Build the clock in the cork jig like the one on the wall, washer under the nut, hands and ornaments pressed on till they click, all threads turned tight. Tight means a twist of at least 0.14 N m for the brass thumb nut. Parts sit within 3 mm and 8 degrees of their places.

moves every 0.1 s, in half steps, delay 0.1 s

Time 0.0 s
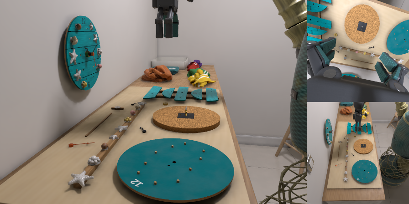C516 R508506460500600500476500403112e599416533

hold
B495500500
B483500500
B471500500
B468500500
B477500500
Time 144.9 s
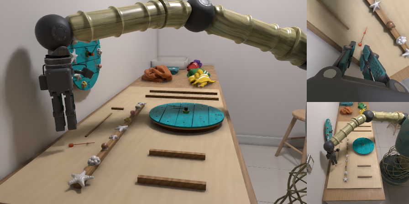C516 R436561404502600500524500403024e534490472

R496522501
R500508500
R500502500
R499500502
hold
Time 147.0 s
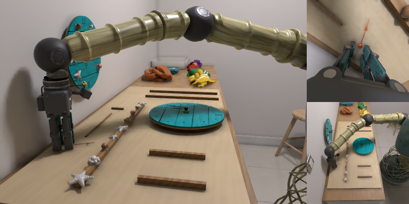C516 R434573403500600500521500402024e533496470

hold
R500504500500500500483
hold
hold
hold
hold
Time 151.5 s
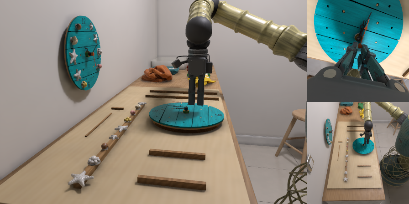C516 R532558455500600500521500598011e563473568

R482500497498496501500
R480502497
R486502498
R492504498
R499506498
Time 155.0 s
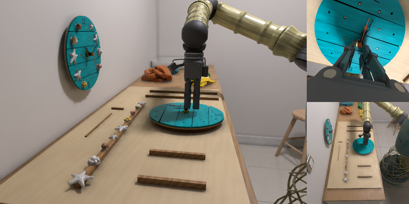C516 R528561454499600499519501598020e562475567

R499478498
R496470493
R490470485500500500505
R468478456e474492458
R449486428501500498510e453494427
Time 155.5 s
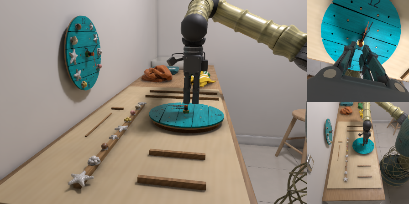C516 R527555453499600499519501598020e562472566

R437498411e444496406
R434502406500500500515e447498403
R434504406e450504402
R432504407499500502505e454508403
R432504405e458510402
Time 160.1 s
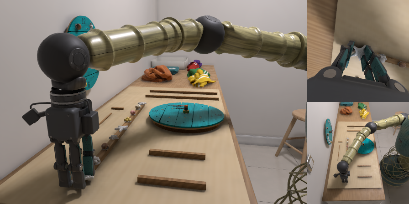C516 R457570359500600500519500598032e537505449

R501466502
R516440517
R532430534e491438570
R553448556500502500500e484436605
R568478572e485442626
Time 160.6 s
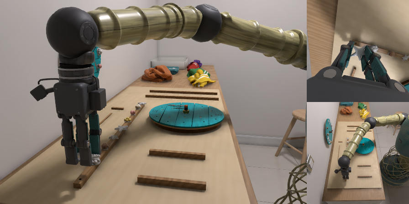C516 R462558364499600500519500598032e536496457

R578494581501504498500e490448630
R582498582e498456624
R581500582501504496500e504460615
R580500581e510464608
R581500584501504496500e515466606
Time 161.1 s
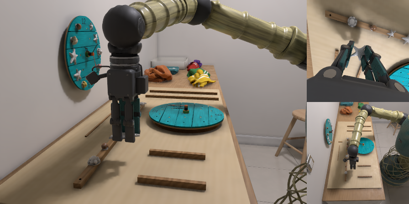C516 R480556383499600500522500598032e535482490

R581500584501504498500e518470602
R581498582501504498500e521472599
R581500582e525476594
R580500581501504496500e527478590
R581500582e529482591
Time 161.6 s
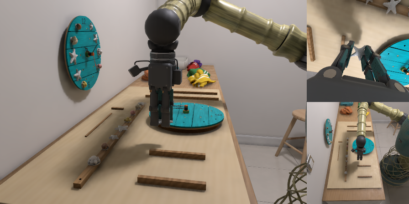C516 R503556407499600500525500597032e540473517

R581500582501502498500e534484590
R580504581501502498500e535488586
R563514565e527496567
R545524547e517504546
R524524525e506508522
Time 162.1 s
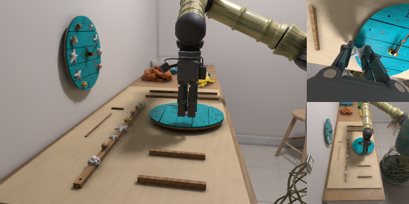C516 R522558426499600499527501596032e548469539

R510514509
R502508501
hold
hold
hold
hold
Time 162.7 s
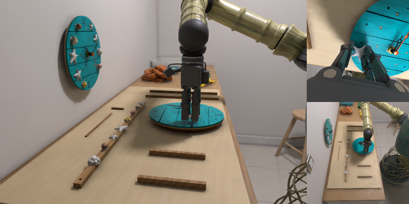C516 R524561429500600500527500596032e549471542

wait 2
R487500503
R473502507
R473502507500502500500
R482504505
R491510502
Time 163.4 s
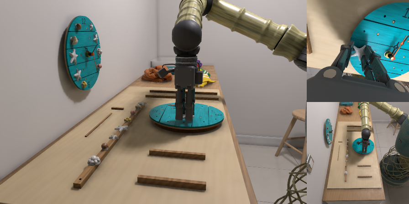C516 R519562430500600500528500596032e549471543

R496518501
R500518500e492514498
R501512498
R500506500
hold
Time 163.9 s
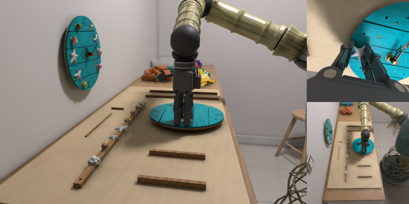C516 R518565430500600500528500596032e548474542

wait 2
R500502500
R500506500
R500508500
R500510500
R500514500
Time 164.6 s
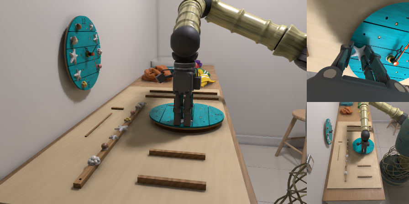C516 R518566430500600500528500596031e547474542

R502518501
R502520501
R500524500
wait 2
R500526500
hold
R500528500
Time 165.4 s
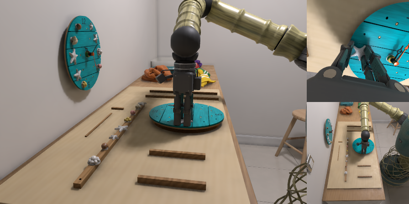C516 R518566430500600500528500596032e547474542

R501530502
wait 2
R500516500
R500504500500500500524
R502500501
hold
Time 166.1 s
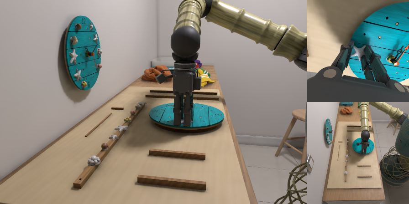C516 R518566430500600500528500596036e548473542

hold
R500498500
R498488499e499502502
R498476499
R499468498
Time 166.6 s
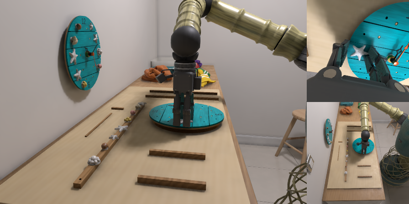C516 R518565430500600500528500596056e548473542

R492466490500500500497
R468470466
R443476441502502501497e475500437
R429486425502504501500e466510418
R422496419500504500497e466516412
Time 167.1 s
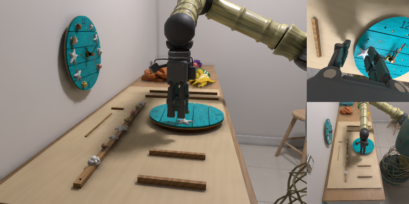C516 R512557424500600500528500596051e546470536

R422500421500504500500e468518411
R420502420499504502497e471520407
R420500419499504502500e474520404
R420500419499506502497e476526403
R420500419e479528399
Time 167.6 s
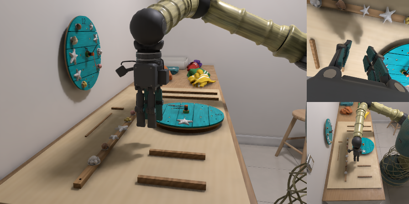C516 R491556402501600501532499595045e538476511

R420502419499504502500e484532396
R420504419499504504500e488536391
R424510421499504504500e492544392
R441522441
R462534463499502502500
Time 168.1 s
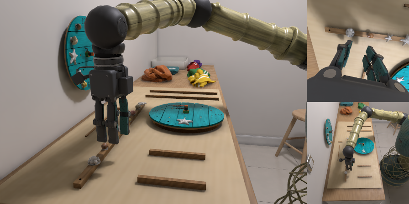C516 R470557381501600500536499593042e534485482

R481530485
R495518495
R500506500
R500502500
hold
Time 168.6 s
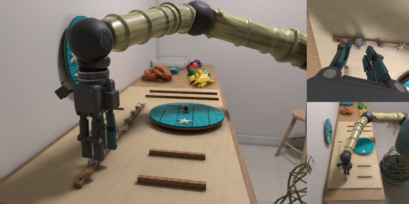C516 R465563376501600500537500593042e533491474

hold
hold
hold
hold
R493506504
R484514506
